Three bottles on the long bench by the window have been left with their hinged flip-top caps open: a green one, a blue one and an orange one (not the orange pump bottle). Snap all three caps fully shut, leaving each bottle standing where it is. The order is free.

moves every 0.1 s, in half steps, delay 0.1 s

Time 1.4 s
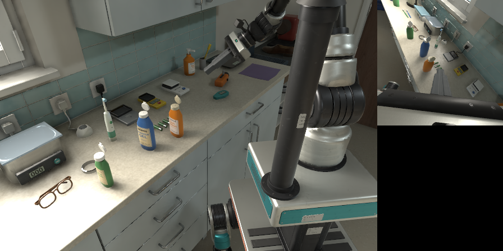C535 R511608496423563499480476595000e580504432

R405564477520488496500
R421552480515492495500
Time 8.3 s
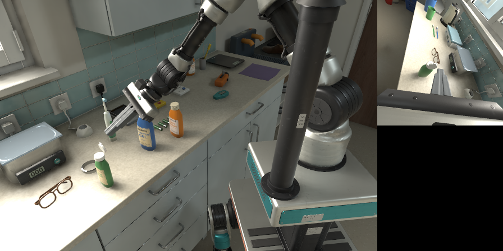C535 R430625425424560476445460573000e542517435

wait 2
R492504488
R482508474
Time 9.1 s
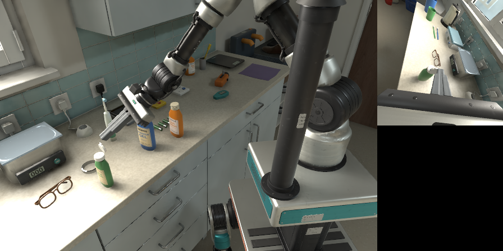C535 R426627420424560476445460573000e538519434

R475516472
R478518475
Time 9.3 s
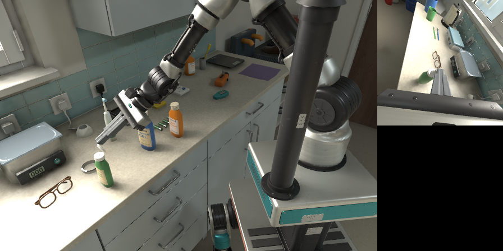C535 R423629417424560476445460573000e535520433

R483520480
R487520485
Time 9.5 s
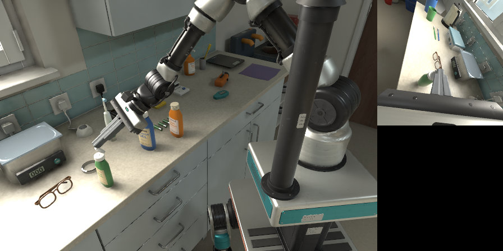C535 R421630414424560476445460573000e533521432

R491524492
R494524495
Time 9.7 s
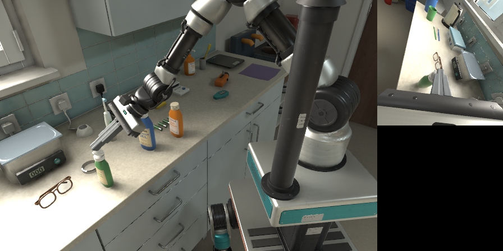C535 R420632413424560476445460573000e531522431

R498518499
hold
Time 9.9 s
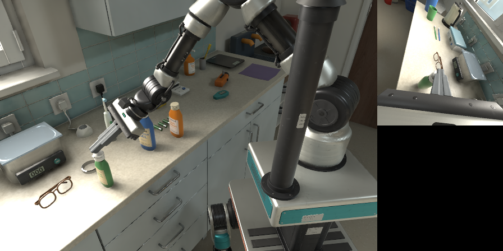C535 R419633412424560476445460573000e529523431

R502512501
hold
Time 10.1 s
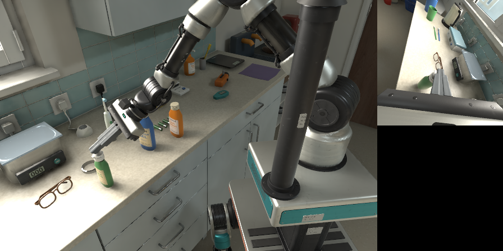C535 R419634412423559476445460573000e529523430

hold
hold
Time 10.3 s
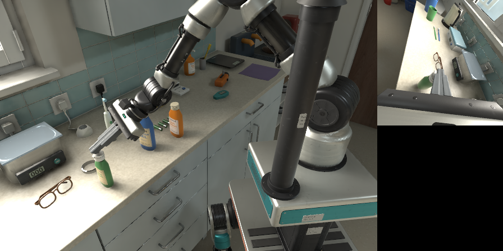C535 R419634412423559475445460573000e529523430

R502494501
R502472501501500498540
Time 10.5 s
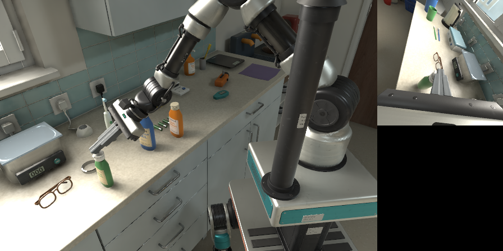C535 R419634412423559475445460573000e529523430

R509436503501500498540
R521404506501500498540
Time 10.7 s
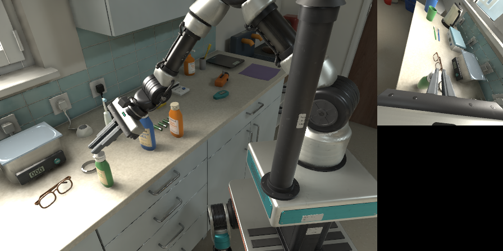C535 R419632413424560476445460573021e530523430

R540388513500500500540
R554390519500500500540
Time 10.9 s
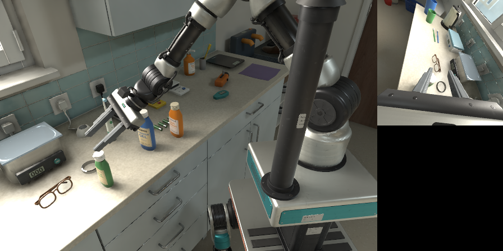C535 R421623413424561476445460573060e535519431

R563408521500498500540
R558428518500498500538
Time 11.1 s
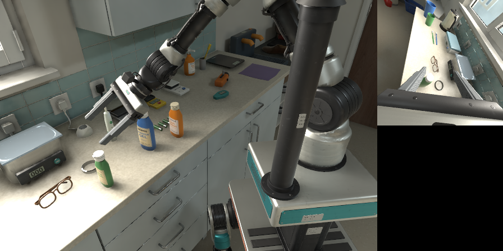C535 R426613415424560476445460573100e544513430

R540456513
R521480506
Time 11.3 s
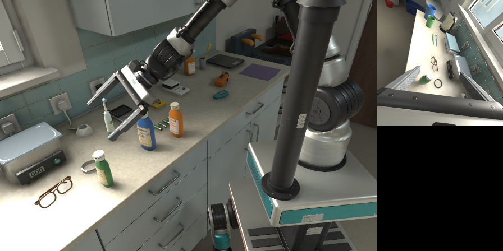C535 R431607416424560476445460573128e551508427

hold
hold
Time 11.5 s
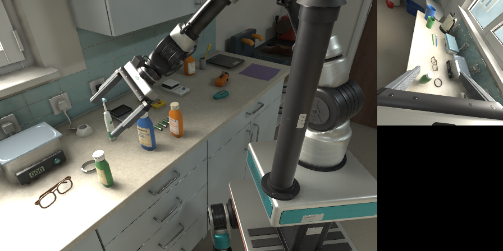C535 R432606417424560476445460573128e553506425

hold
hold
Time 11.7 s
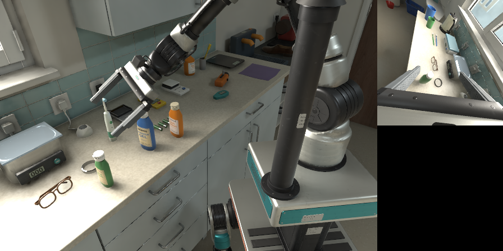C535 R432606417424560476445460573128e553506425

hold
hold
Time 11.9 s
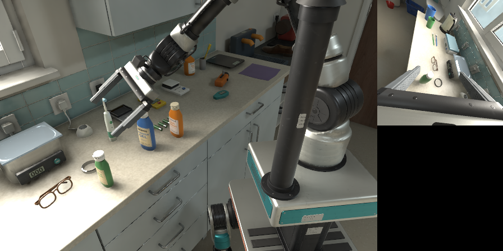C535 R432606417424560475445460573128e553506425

hold
hold
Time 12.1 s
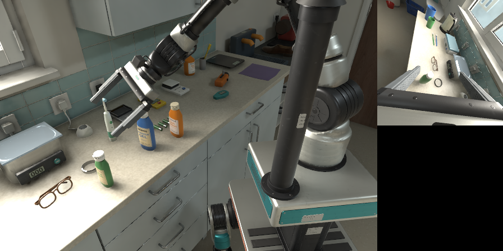C535 R432606417424560475445460573128e553506425

hold
hold
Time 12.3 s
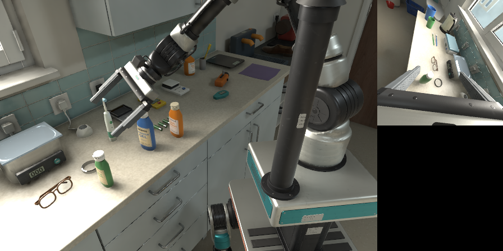C535 R432606417424560475445460573128e553506425

done
